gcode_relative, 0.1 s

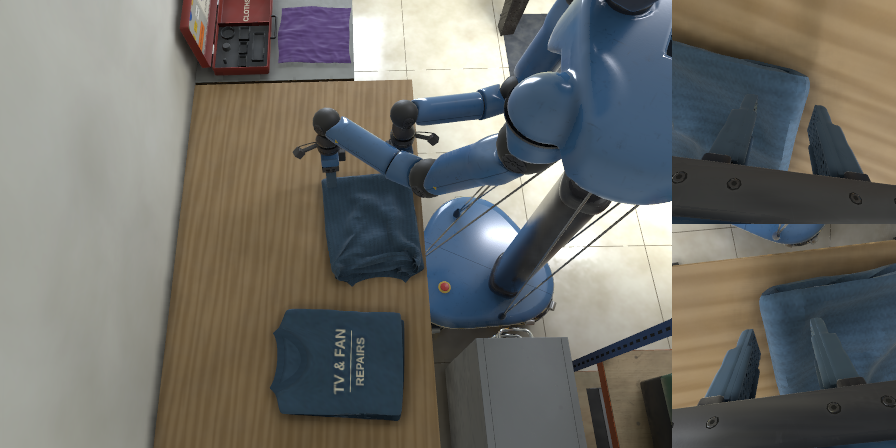R 355 56 60, -11 18 -98, -51 84 21, 48. L 535 164 58, -11 19 -98, 50 -84 -21, 48. Base. Camera 149 833 1499, 19 -34 -92, -90 -43 -3

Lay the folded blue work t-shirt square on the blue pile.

T1 G91 G1 X0.4 Y-0.1 Z-2.4
T2 G91 G1 X-0.5 Y-0.7 Z-2.3
